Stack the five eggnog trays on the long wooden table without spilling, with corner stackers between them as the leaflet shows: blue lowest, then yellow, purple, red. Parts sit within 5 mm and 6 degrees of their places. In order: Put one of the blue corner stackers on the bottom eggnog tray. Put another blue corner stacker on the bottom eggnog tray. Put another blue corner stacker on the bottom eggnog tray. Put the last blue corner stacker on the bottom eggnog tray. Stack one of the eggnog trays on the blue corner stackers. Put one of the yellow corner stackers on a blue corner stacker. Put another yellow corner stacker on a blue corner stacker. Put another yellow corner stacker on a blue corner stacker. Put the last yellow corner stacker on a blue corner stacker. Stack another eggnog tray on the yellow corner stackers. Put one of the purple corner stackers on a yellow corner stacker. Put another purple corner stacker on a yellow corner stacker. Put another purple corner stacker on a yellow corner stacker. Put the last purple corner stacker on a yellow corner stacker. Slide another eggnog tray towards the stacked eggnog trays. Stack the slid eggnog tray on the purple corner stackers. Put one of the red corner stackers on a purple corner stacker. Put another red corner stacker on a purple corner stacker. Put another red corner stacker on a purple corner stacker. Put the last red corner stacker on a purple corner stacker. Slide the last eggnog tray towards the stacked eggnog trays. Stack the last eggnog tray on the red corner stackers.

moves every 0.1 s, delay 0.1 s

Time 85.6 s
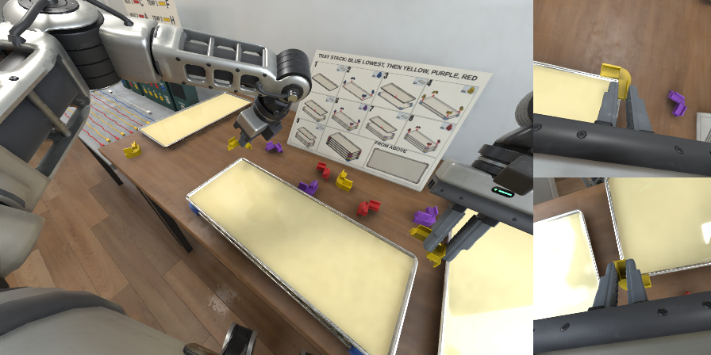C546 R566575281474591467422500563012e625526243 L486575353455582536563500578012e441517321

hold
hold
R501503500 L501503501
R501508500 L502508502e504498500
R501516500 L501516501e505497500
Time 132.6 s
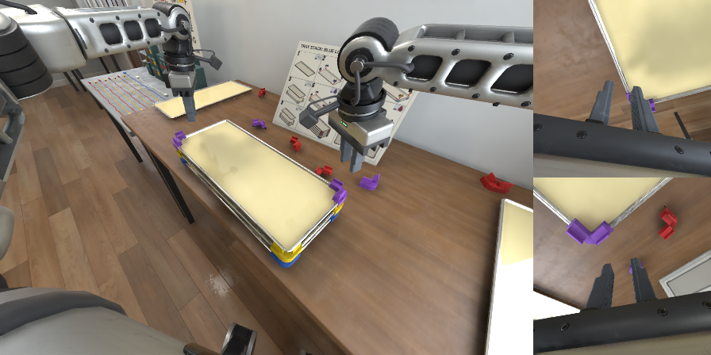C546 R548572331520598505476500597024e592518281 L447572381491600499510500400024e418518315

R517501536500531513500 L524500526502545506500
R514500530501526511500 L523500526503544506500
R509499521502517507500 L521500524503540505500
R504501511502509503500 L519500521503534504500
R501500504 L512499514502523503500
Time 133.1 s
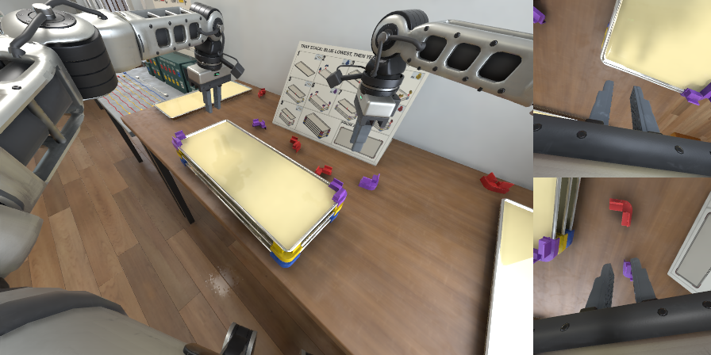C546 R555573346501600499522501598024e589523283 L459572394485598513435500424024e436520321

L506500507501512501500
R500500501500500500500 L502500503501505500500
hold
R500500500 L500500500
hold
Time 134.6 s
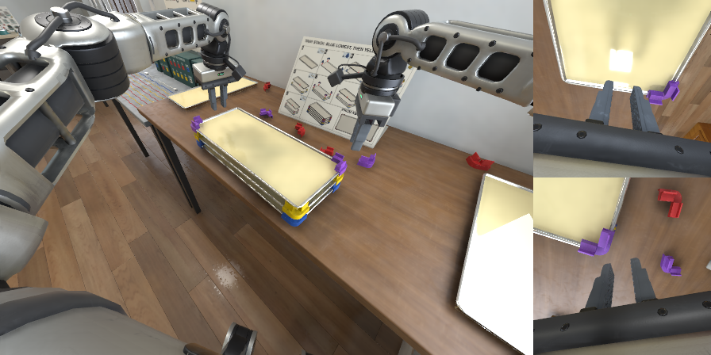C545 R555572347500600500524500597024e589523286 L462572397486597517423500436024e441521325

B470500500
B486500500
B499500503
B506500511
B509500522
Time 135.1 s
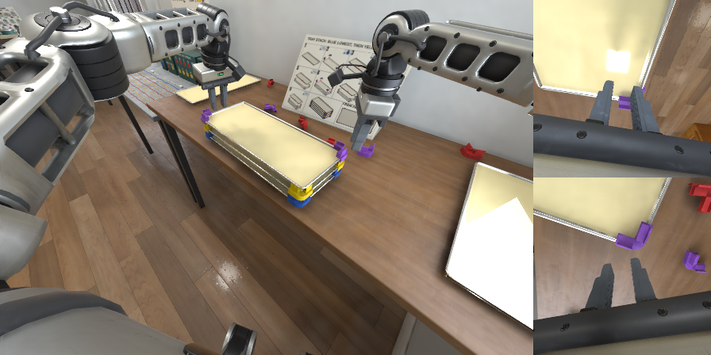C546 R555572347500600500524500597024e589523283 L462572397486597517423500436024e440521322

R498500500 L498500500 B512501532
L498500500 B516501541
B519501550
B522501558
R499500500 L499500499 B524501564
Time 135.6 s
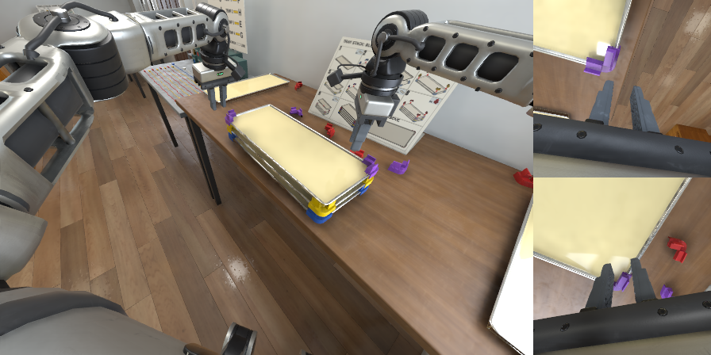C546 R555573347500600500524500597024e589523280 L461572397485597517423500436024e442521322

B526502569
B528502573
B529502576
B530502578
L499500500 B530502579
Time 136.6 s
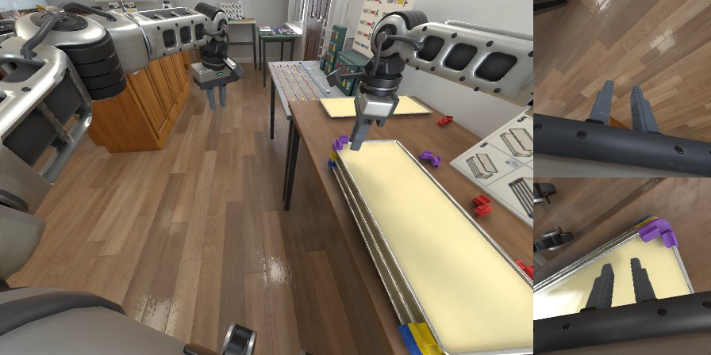C546 R555573347500600500524500597024e589523280 L461572397486597517423500436024e441520322

L501500500 B520501552
B517501544
B513501535
L501499500 B510500525
R501499499 B506500515
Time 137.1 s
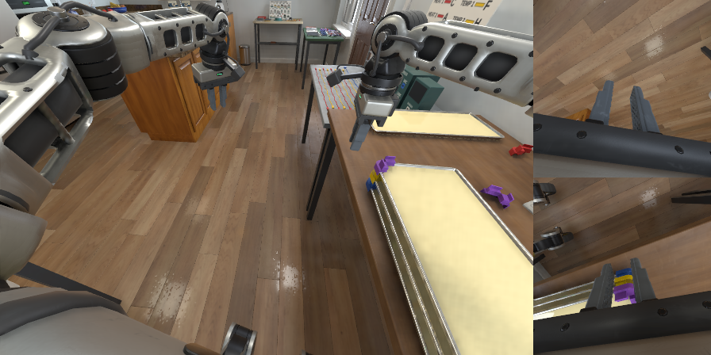C546 R555573347500600500524500597024e589523282 L461572397486597517423500436024e441521322

R502500499 L503500499
L501500499 B500500496
B500500487
R501500500 B501500479
L501500501 B501500471
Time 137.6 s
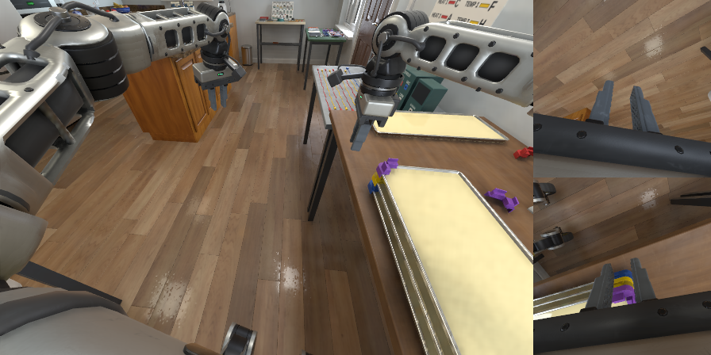C546 R555573347500600500524500597024e588523284 L462572397486597517423500436024e439521322

R501500500 B501500464
L502500500 B502500456
B502500449
R501500500 B502500443
B502499438
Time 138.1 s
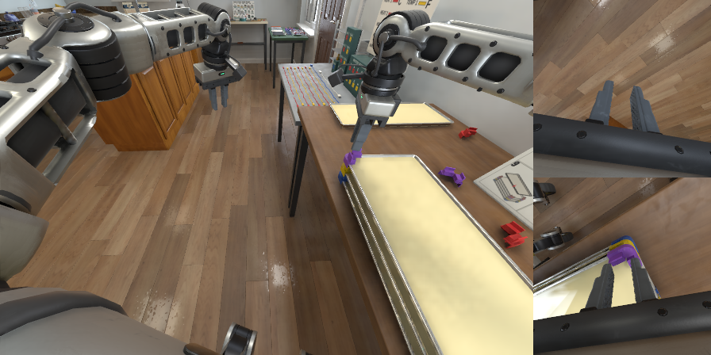C546 R556573347500600500524500597024e587523285 L462572397486597517423500436024e439521321

B502499433
L501500500 B502500428
B502500424
R500500499 B503500422
B503500420
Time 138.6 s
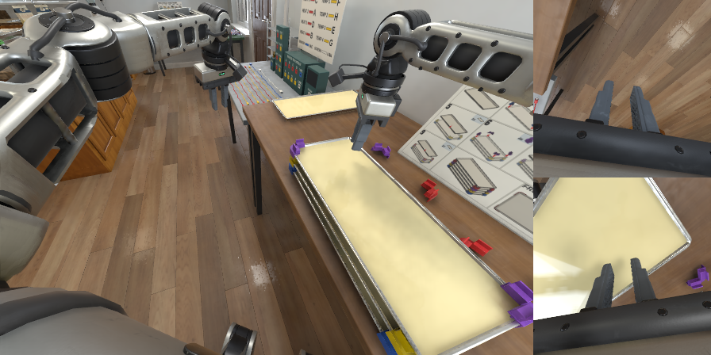C546 R556572347500600500524500597024e587523286 L463572397486597517423500436024e438521320

B502500419
R500500500 L500499500 B502500419
B503500420
B503500421
B502500424
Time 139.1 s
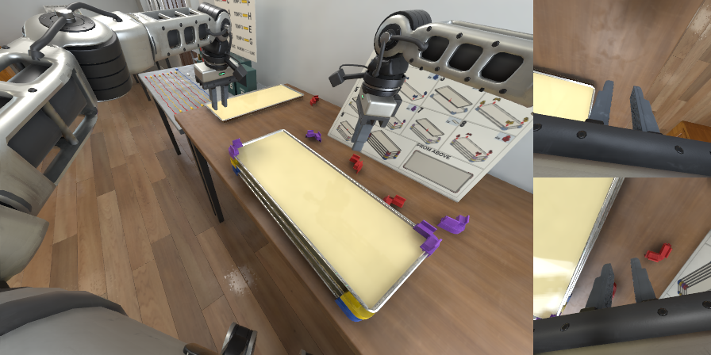C546 R556573347500600500524500597024e587523285 L463572397485597517423500436024e438521320

B502500427
B502499431
B502499436
B502500442
R499500500 L499500500 B502500448
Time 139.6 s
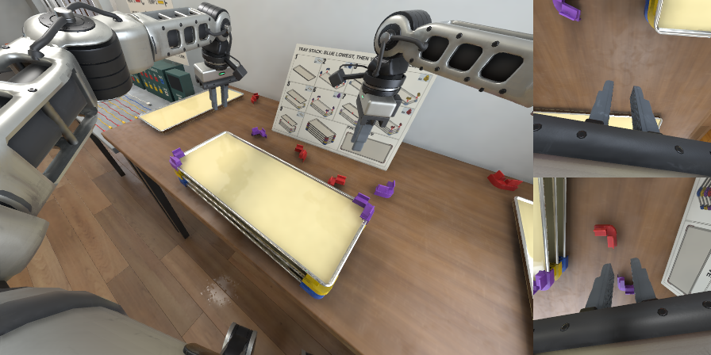C546 R556573347500600500524500597024e588523285 L463572397485597517423500436024e439521321

B502500454
L499500500 B501500461
B501500469
R499499500 B501500477
L499500500 B500500485
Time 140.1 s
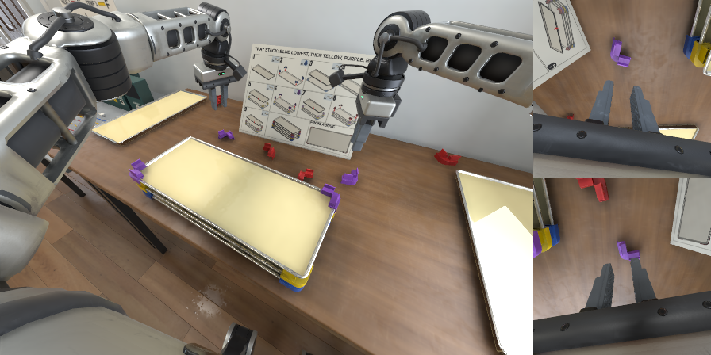C545 R556573347500600500524500597024e588524284 L462572397485597517423500436024e440521322

R498500501 L498501500 B500500493
hold
hold
L501500500
hold
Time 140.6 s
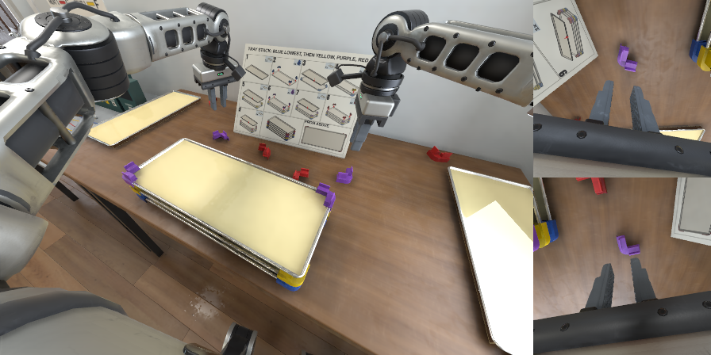C546 R555573347500600500524500597024e588523283 L462572397485597517423500436024e440521322

hold
hold
R500502501 L499502501
R500506502 L499506501
R500514501 L500514501
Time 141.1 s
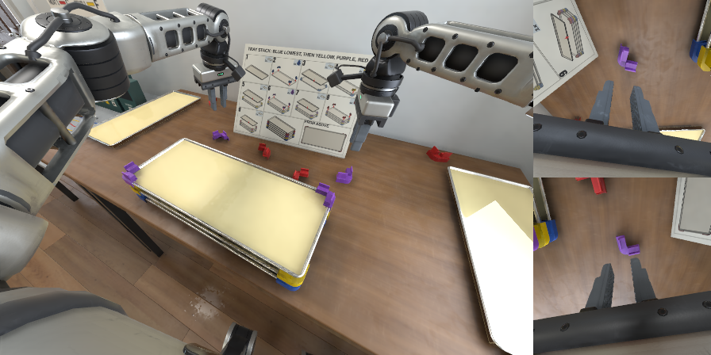C546 R555574347500600500524500597024e588524284 L462573398486597517423500436024e440521322

R500521500 L500521501
R501527500 L500527500
R501531501 L500531500
R500533500 L500533500
R500532500 L500532500
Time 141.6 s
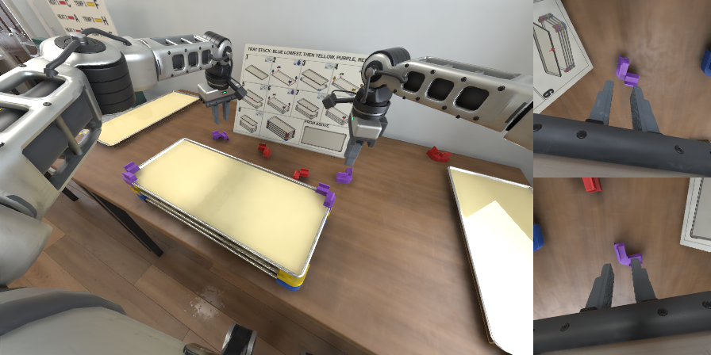C546 R555587347500600500524500597024e589530284 L462586398485597517423500436024e440526323

R500528500 L500528500
R500523500 L500523500
R500516500 L500516500
R500508500 L500508501
L500503500
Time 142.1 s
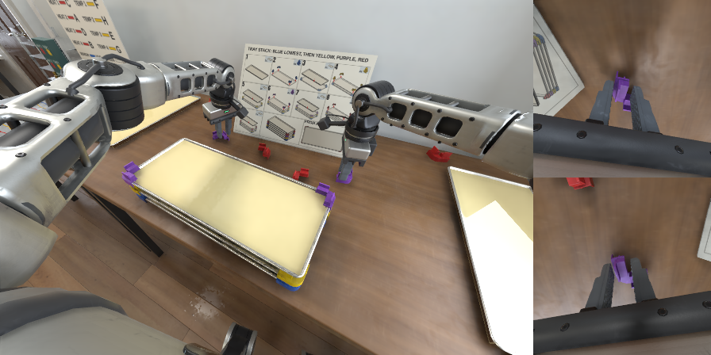C546 R555599347500600500524500597024e589537284 L462599398485597517423500436024e440533323

hold
R500500500
hold
R500500500500500500476 L500500500500500500476
hold
hold
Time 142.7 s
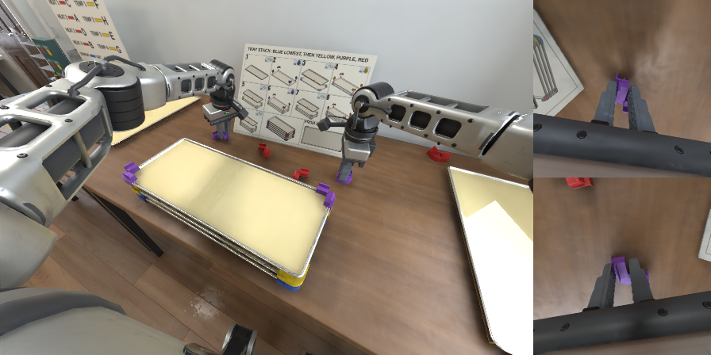C546 R555600347500600500524500597012e589537284 L462599398486597517423500436012e440534323

hold
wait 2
R500494500 L500495500
R500486500 L500487500
R499469498 L500471499
R496454494500501500500 L498458497500499500500
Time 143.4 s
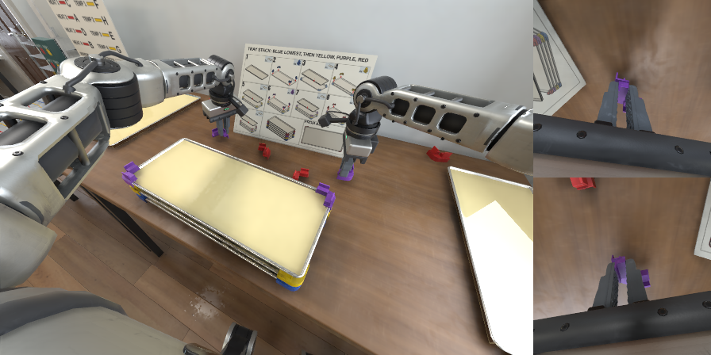C546 R555593347500600500524500597012e589533284 L462593398486597517423500436012e439530323

R488447482500502500500 L492453488500495500500
R479450469500503500500 L484459476500491500500
R472464458500505500500 L475474463500487500500
R467480451499506500500 L470489453499484500500
R465492447499506500500 L469498452499483500500e451492476
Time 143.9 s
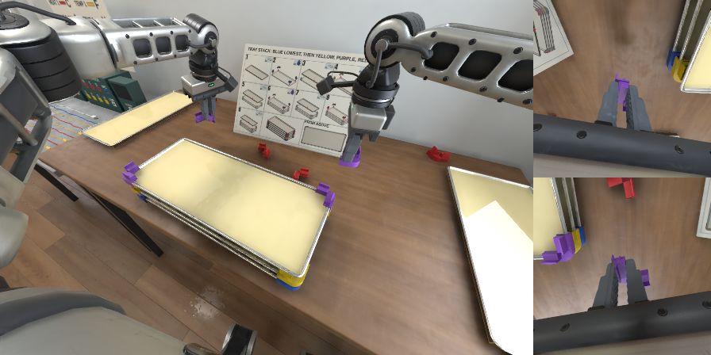C546 R545571332500600501530499596012e594523280 L454575385483597516434501425012e425520319

R464498445499506500500 L471501455499484500500
R462501444499506501500e497492500 L480503468499488500500
R462501444499506501500e492491503 L489504482499493500500
R463501444499506500500e487490506 L496503493
R463502445499506500500
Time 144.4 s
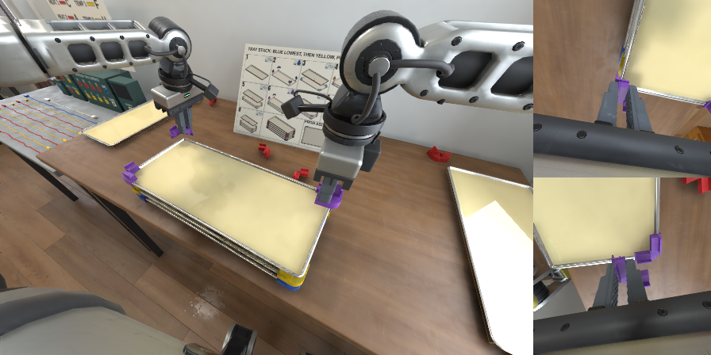C546 R525570302500600501540499592012e595518279 L443576368480597511451500413012e406519308

R465508449499506501500
R469514455499505501500
R479515468499504501500
R488512482
R495507493
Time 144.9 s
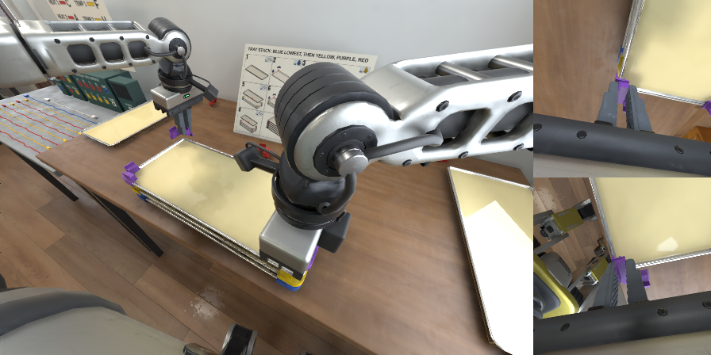C546 R510576279500600500548500588012e582516285 L443576368480597511452500413012e406519308

hold
hold
hold
R500503500 L500503499
R500506499 L500506499
R500508499 L500508499
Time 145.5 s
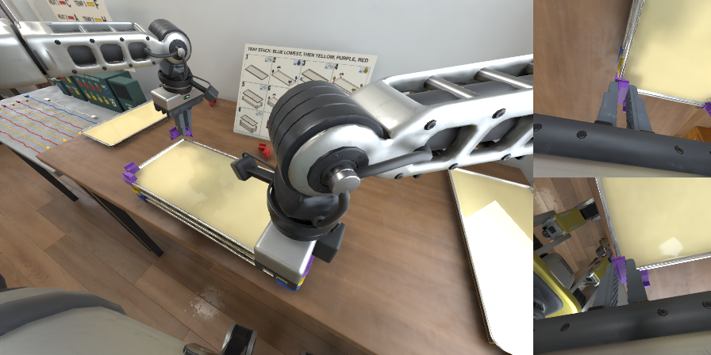C546 R510577278500600500548500588012e582517285 L443577368480597511451500413012e406519308

R500508500 L500508499
R500506502 L501506498
R499504504 L501504497
R499504503 L501503497
R499504501 L501504498
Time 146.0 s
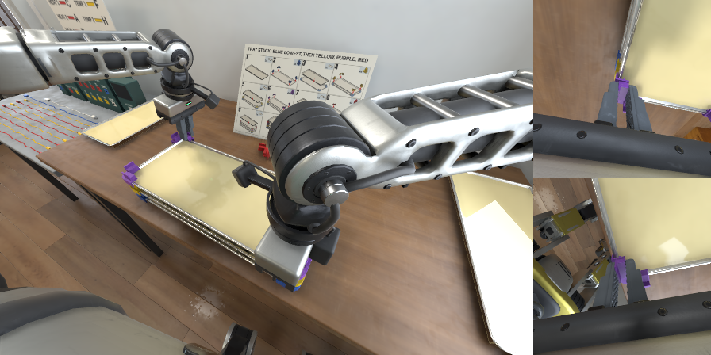C546 R510581279500600499548500588012e581519285 L443580367480597512452500413012e405520308

R499503501 L500505499
R499503501 L500505499
hold
R500501500501500500514 L500501499499500499514
R500501500501500500512 L500501499499500499512
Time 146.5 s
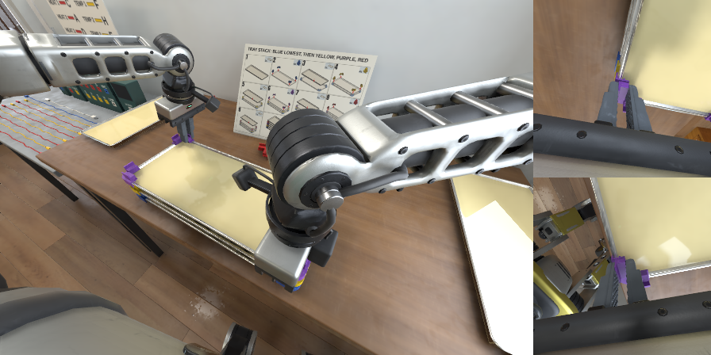C546 R510582279500600500548500587012e581520286 L443582367480597512451500413012e405521308

hold
hold
hold
hold
R500495500 L501495501
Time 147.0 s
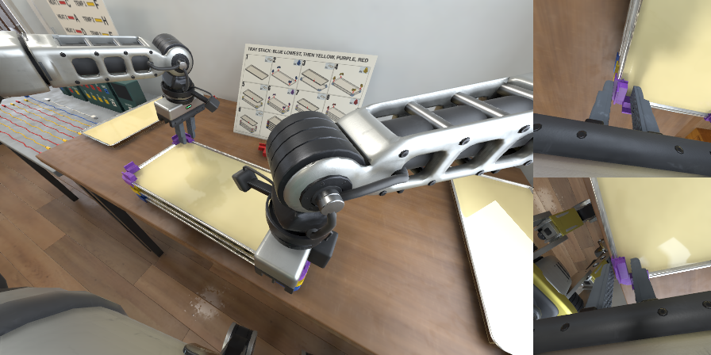C546 R510582279500600500548500588024e581520286 L443582366481598511451500413024e405521308

R500490500499500500500 L500489501
R502484501499499500500 L500480502
R506481502500497500497 L499476503500500501500
R519487504500492500507 L500481503
R533496506500485500500 L500491502
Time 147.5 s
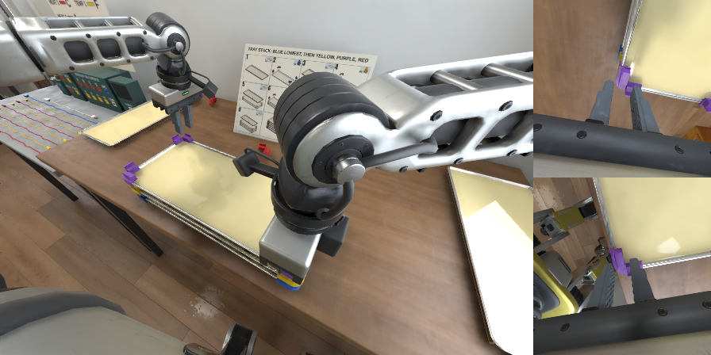C546 R514575280500600500543500590021e586517283 L443573368480597511451500413024e406518308

R546503509500479500500 L500497501
R555506511500475500500
R560508512500473500500
R560508512500472500500e545512456
R560508512500472499500
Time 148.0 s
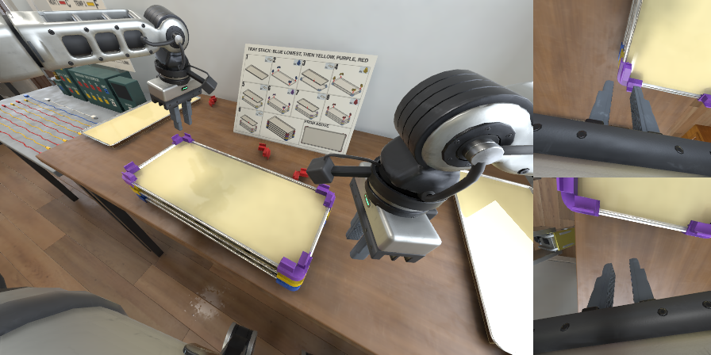C546 R543578286499600500498500600021e612525264 L443572368480597511451500413024e406518308

R560508512501472499500
R560509512500472500500
R560509512500472500500
R560508513500472499500
R559508513500472499500
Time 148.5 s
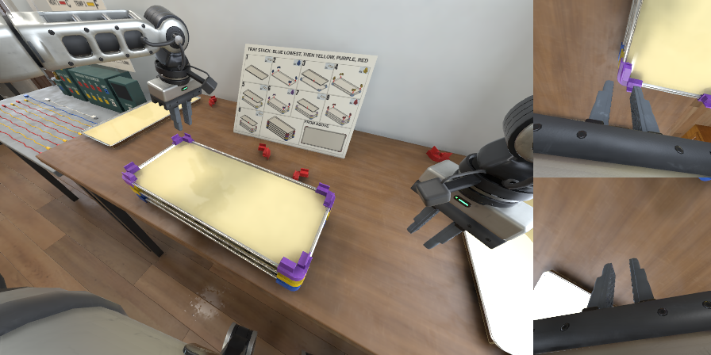C546 R573582292499600500452500588021e625530244 L443572368480597511451500413024e406518308

R559508513500472499500
R559508512501472500500
R554507511501475500500
R546506510500478499500e501499492
R531504508500485499500
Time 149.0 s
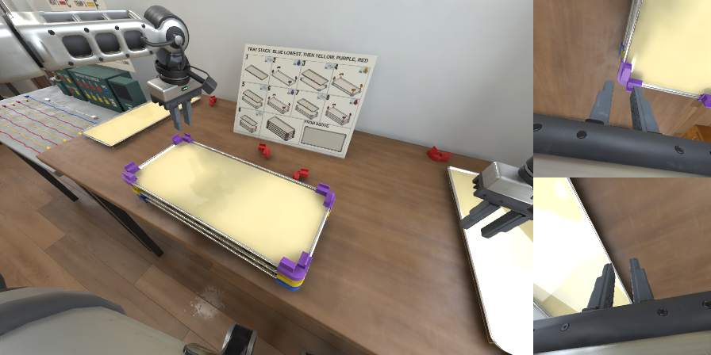C546 R604587298499600500416499555021e629534231 L443572368480597511451500413024e406518308

R516502504500492499500
R506501502
hold
hold
hold
hold
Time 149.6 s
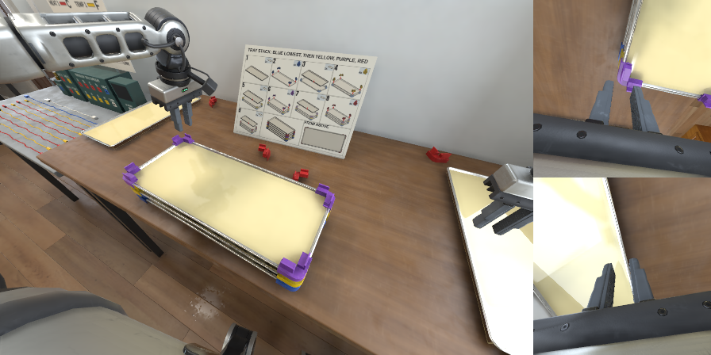C546 R611588300500600499411501545021e629534230 L443572368480597511451500413024e406518308

R498502498501499500500
R497504497
R498510497
R499516498500500501500
R499521499
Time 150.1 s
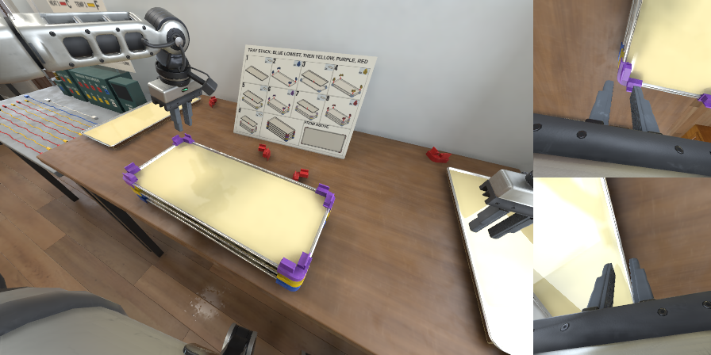C546 R610591299500600500410500544021e629534229 L443572368480597511451500413024e406518308

R500523500
R500521500
R500518500
R500512500
R500506500
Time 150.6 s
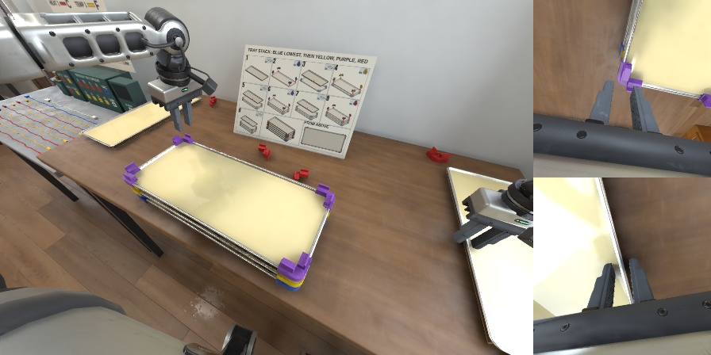C546 R610602299499600500410499544021e629538229 L443572368480597511451500413024e406518308

R500502500
hold
R500500500500500500479
hold
hold
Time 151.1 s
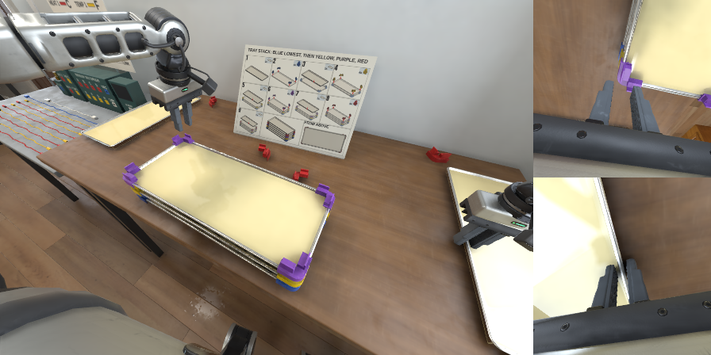C546 R610603299500600500410499544008e629538229 L443572368480597511451500413024e406518308

hold
hold
hold
hold
R499499501
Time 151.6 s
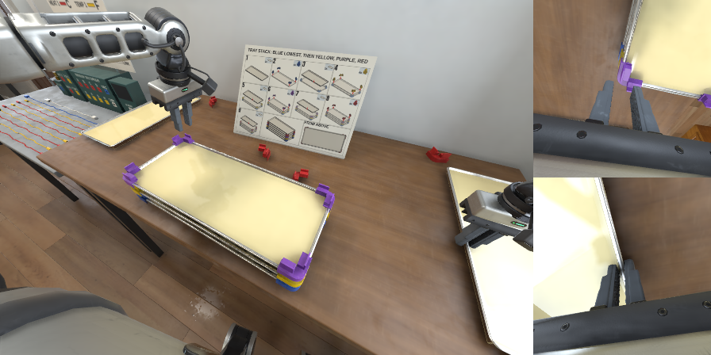C546 R610603299500600500410500544009e629538230 L443572368480597511451500413024e406518308

R498499501
R497499501
R495499502
R493499502
R491499503500501501500
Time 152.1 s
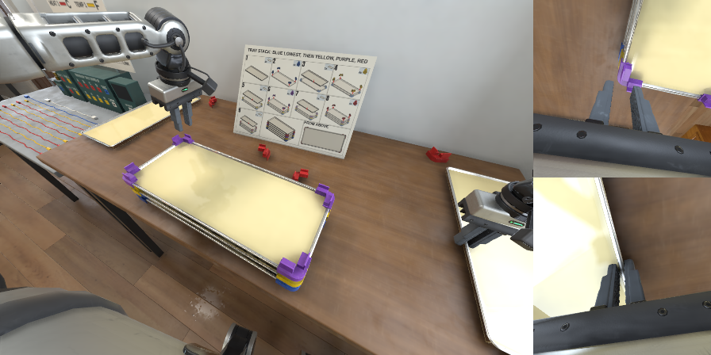C546 R609603299501600500410501544008e629538230 L443572368480597511451500413024e406518308

R489499503
R487499504501501501500
R485499505501502501500
R483499506501502502500
R481499506501502502500
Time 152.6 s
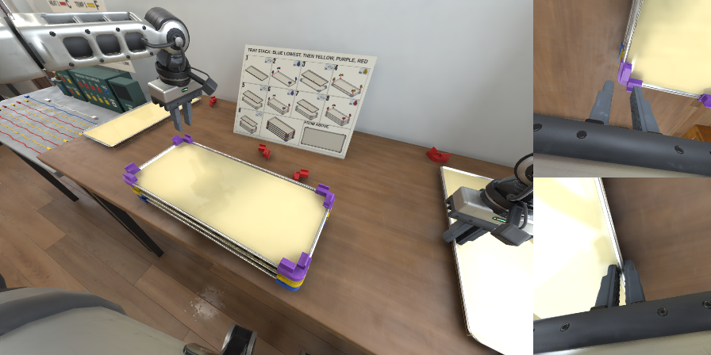C546 R604603301501600499412501547008e628539233 L443572368480597511451500413024e406518308

R478499507501503501500e497498513
R475499508501503501500
R473499508501503501500
R472499509501503501500
R471499510501504501500
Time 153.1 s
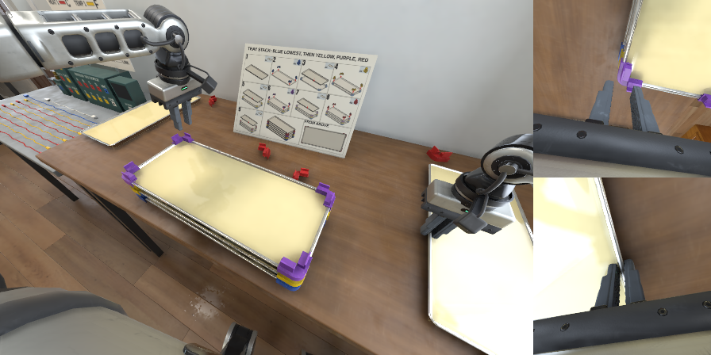C546 R590603305501600500415501553008e625538243 L443572368480597511451500413024e406518308

R470499510501504502500
R470499510501504502500
R471500509500504501500
R472500509500503501500
R474500508500503501500
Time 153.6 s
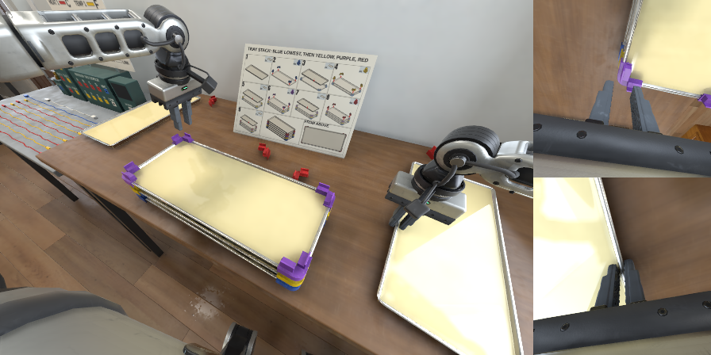C546 R576603309501600499419501559008e621539253 L443572368480597511451500413024e406518308

R476500508501503501500
R478500507501503501500
R480500506501503501500e491498513
R482500506
R485500505501502501500
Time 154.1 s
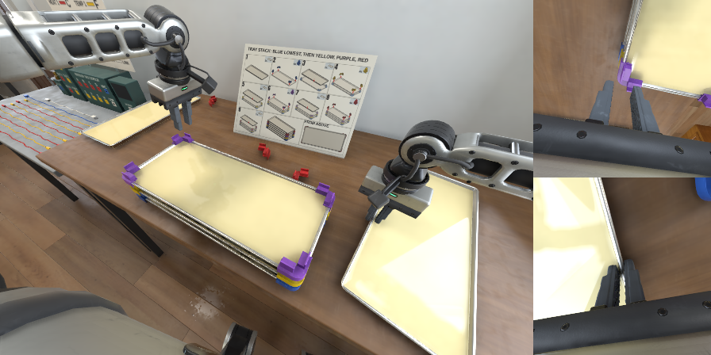C546 R564603313501600499422501563008e615540262 L443572368480597511451500413024e406518308

R487500504501502501500
R490500504
R492500503501502501500
R494500503
R494500502
